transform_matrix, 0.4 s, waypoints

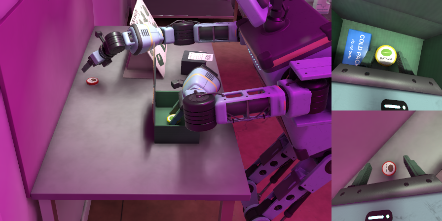R 770 -368 88, 53 -47 -71, -66 -75 0, 85. L 442 -34 26, 54 -3 -84, -5 -100 0, 54. Base. Camera 583 1260 888, -7 -84 -54, -100 8 2
right matrix: 0.533 -0.660 0.529 0.770 -0.467 -0.751 -0.466 -0.368 0.706 0.001 -0.709 0.088; gripper: 0.085
left matrix: 0.842 -0.052 0.538 0.442 -0.045 -0.999 -0.026 -0.034 0.538 -0.002 -0.843 0.026; gripper: 0.054
base: 0.000 0.000 0.000

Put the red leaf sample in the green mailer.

right matrix: 0.538 -0.656 0.530 0.770 -0.463 -0.755 -0.465 -0.368 0.705 0.005 -0.710 0.087
left matrix: 0.842 -0.052 0.537 0.442 -0.044 -0.999 -0.027 -0.034 0.537 -0.002 -0.843 0.021; gripper: 0.069
